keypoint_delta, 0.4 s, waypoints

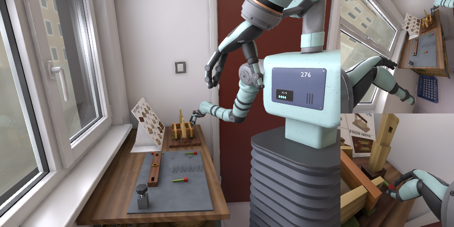R 124 509 1470, -32 95 -1, -27 -8 96, 0, tips 25 30 104, 20 54 105, 5 24 78. L 123 63 418, 0 100 0, 72 0 -70, 81, tips 13 10 103, 18 -89 104, 3 -90 105. Base. Camera 557, -2 27 96, 100 8 0

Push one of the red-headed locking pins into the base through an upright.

R500500500501501496499500504t505495499i499503500m500500501 L500500500 B500500500
